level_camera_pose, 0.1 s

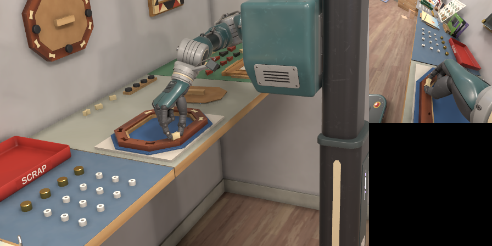R -76 532 1250, 3 99 -14, -79 -6 -61, 10, tips 15 30 124, 15 64 125, 7 45 63, -10 43 55, -22 41 51. Base. Camera 577, -4 38 93, 100 9 0
R481633562503599486421494439010t500500500i500500500m500500500r500500500l500500500 B500500500

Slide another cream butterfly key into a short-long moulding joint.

R481634562503599486421494439000t501509498i501492498m500499500
